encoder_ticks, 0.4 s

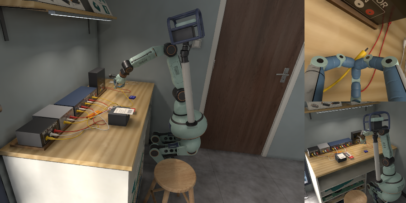R joints -13 1 106 -44 44 137, 537 -2 64, 45 -35 -82, -20 -94 29, 1, tips 0 -9 133, 5 3 130, -7 6 133. Torso joints 18. Base. Camera 155 1435 569, 4 -92 -39, -99 -7 7
1901,2055,3255,1553,2554,3610,1,0,-9,133,5,3,130,-7,6,133,18,0,0,2048

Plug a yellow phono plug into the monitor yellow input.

1912,2069,3251,1591,2426,3417,0,0,1,126,-3,-2,123,5,-3,122,18,0,0,2048
